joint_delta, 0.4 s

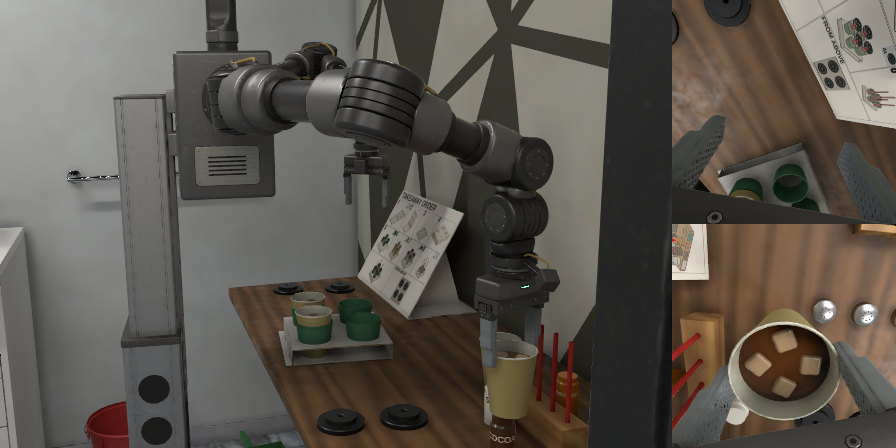R joints 96 69 -117 92 -68 1 -2, 445 -556 201, 0 -1 -100, -91 -41 0, 79. L joints 109 50 -119 128 -72 2 39, 416 329 287, 0 0 -100, 81 -59 0, 93. Torso joints 887. Base. Camera 9 -1562 614, 17 97 -20, 99 -17 -1

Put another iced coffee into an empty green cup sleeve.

R490437547646461460702491 L500500500500500500499500 B500500500
